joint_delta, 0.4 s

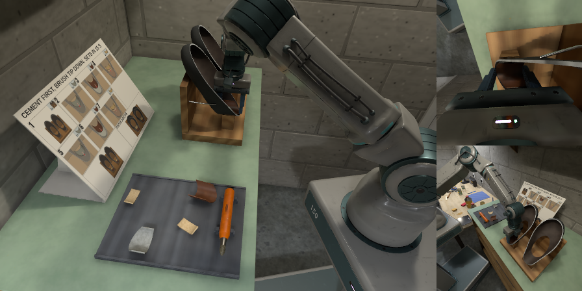R joints 29 55 -55 97 52 58 4, 283 -491 93, -1 0 -100, 95 -30 -1, 58. Torso joints 554. Camera 501 311 665, -17 -73 -66, -98 19 4

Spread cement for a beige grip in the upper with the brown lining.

R500501501500501499500515
